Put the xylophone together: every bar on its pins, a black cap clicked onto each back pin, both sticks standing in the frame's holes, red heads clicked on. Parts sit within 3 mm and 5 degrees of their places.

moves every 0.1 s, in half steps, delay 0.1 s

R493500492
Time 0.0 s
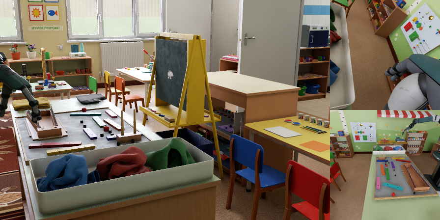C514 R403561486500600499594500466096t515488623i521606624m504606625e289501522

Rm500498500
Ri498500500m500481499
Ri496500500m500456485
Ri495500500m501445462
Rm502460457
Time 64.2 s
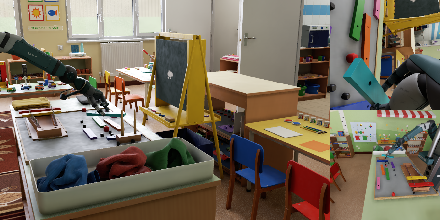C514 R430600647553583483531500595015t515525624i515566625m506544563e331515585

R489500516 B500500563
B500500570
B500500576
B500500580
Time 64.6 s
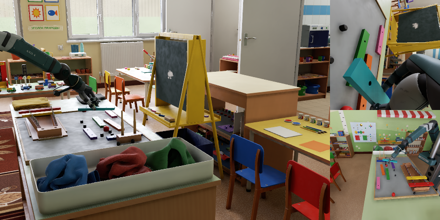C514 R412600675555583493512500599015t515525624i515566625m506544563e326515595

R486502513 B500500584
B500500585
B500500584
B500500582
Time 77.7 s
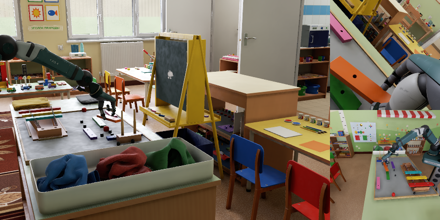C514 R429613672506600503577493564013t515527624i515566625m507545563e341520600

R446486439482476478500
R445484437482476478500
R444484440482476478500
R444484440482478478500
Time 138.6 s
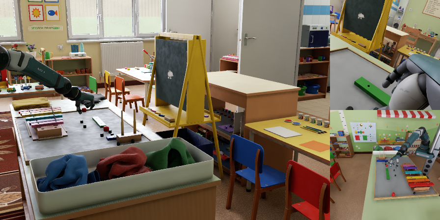C514 R403608687486586549582482555028t515517624i515577625m506544574e351534572

R538504517517524525500
R538504517517524525500
R538508517517524525500
R538514517517524525500
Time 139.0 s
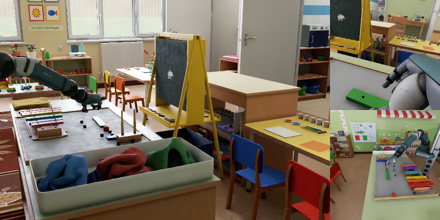C514 R411609692481577562592492538028t515517624i515577625m506544574e355541574

R535524517516522523500
R522536510511514515500
R511542503
R503530498
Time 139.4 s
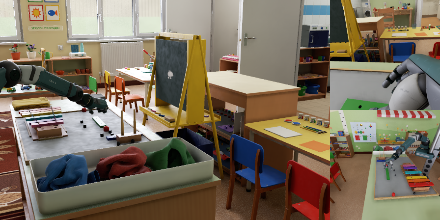C514 R415616694480570569596500528028t515517624i515577625m506544574e357549577

R502512499500500500500
hold
hold
R499518498
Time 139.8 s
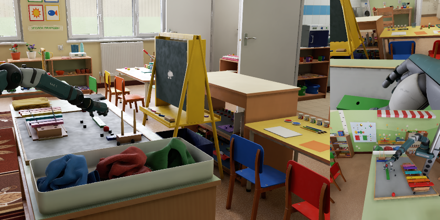C514 R415617694480570569596500528028t515517624i515577625m506544574e358550577

R499534498
R500542500
R500532500
R502520499
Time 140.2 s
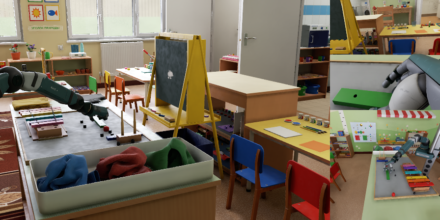C514 R415624694480570569596500528028t515517624i515577625m506544574e358554578

hold
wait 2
Rt499506500i500495500
hold
Ri500495500
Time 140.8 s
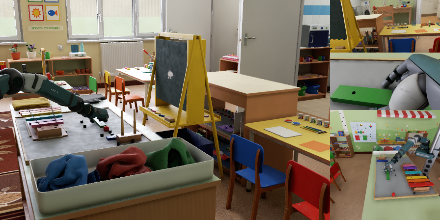C514 R416625694480570569596500528025t515519624i515575625m506544574e358554578

Rt500505500i500495500
Ri500495500
Rt499504500i500494500
Rt499504500i500494500
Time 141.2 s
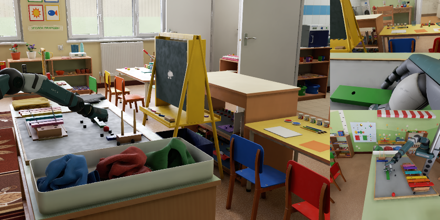C514 R416625694480570569596500528018t516524625i515570626m506544574e358554578

Rt499505500i500493500
Rt500501499i500497499
Rt500507498i501490497m500500499
Rt501515496i502484495m500500497
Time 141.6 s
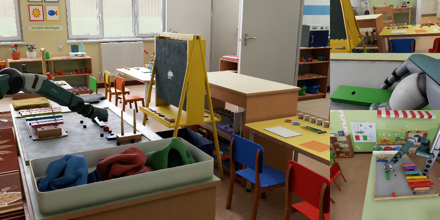C514 R416625694480570569596500528015t516525624i515567626m506544574e358554578

Rt501521494i503480493
Ri503481494m500500497
Rm500500497
R500500500m500500497
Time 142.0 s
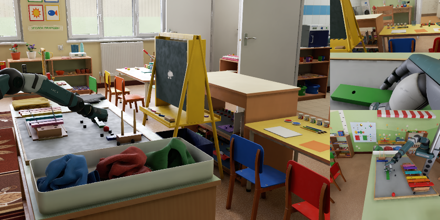C514 R416625694480570569596500528013t516526624i516566625m506544570e358554578

Rm500500497
Rt501516496i502484495m500500497
R500488500t500508498i500492498m500500497
R500464500m500500497
R500436500m500500497
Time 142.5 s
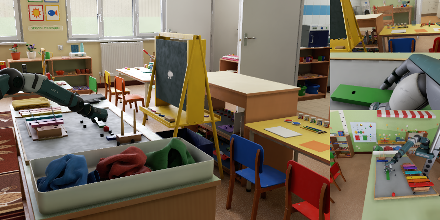C514 R415624694480570569596500528014t516526624i515566625m506544566e358552578

R502414499
R502404499
R500400500m500501499
R499400498
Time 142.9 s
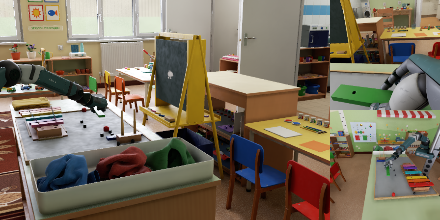C514 R416607694480570569596500528014t515526624i515566625m506544564e356543575

R500404500
R500418500
R498438501
R498464501
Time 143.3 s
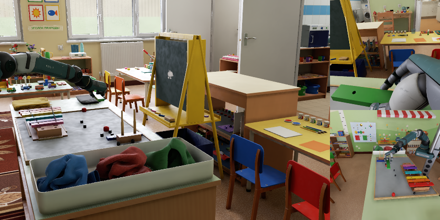C514 R416589694480570569596500528015t515526624i515566625m506545563e355538573

R500482500
hold
hold
hold
